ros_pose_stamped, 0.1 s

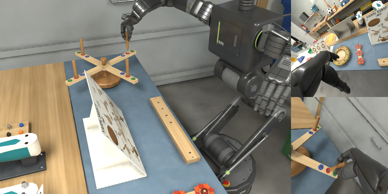R 367 -510 211, 0 0 -100, 25 -97 0, 8, tips 15 35 124, 24 57 125, 6 58 125, -10 43 56, -22 42 51. L 361 463 385, 1 0 -100, -96 -29 0, 96, tips 15 12 123, 21 -106 124, 4 -106 125, -13 -107 122, -28 -104 102. Base. Camera 990 866 852, -39 -72 -58, -88 47 0
right_pose: {position: {x: 0.3674, y: -0.5100, z: 0.2111}, orientation: {x: 0.992, y: 0.127, z: 0.001, w: 0.001}}
right_gripper: {position: 0.0076}
right_thumb: {thumb_x: 0.0148, thumb_y: 0.0350, thumb_z: 0.1240}
right_index: {index_x: 0.0239, index_y: 0.0573, index_z: 0.1251}
right_middle: {middle_x: 0.0056, middle_y: 0.0579, middle_z: 0.1249}
right_ring: {ring_x: -0.0104, ring_y: 0.0425, ring_z: 0.0558}
right_little: {little_x: -0.0221, little_y: 0.0419, little_z: 0.0511}
left_pose: {position: {x: 0.3609, y: 0.4634, z: 0.3846}, orientation: {x: -0.804, y: 0.594, z: -0.003, w: 0.001}}
left_gripper: {position: 0.0960}
left_thumb: {thumb_x: 0.0151, thumb_y: 0.0120, thumb_z: 0.1231}
left_index: {index_x: 0.0211, index_y: -0.1057, index_z: 0.1242}
left_middle: {middle_x: 0.0040, middle_y: -0.1062, middle_z: 0.1253}
left_ring: {ring_x: -0.0125, ring_y: -0.1069, ring_z: 0.1216}
left_little: {little_x: -0.0281, little_y: -0.1044, little_z: 0.1022}
base: {forward: 0.0000, left: 0.0000, turn_left: 0.000}

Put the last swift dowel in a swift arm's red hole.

right_pose: {position: {x: 0.3675, y: -0.5113, z: 0.1955}, orientation: {x: 0.992, y: 0.127, z: 0.002, w: 0.000}}
right_gripper: {position: 0.0000}
right_thumb: {thumb_x: 0.0160, thumb_y: 0.0457, thumb_z: 0.1206}
right_index: {index_x: 0.0228, index_y: 0.0522, index_z: 0.1233}
right_middle: {middle_x: 0.0055, middle_y: 0.0524, middle_z: 0.1224}
right_ring: {ring_x: -0.0106, ring_y: 0.0428, ring_z: 0.0555}
right_little: {little_x: -0.0215, little_y: 0.0415, little_z: 0.0514}
left_pose: {position: {x: 0.3610, y: 0.4634, z: 0.3846}, orientation: {x: -0.804, y: 0.594, z: -0.002, w: 0.001}}
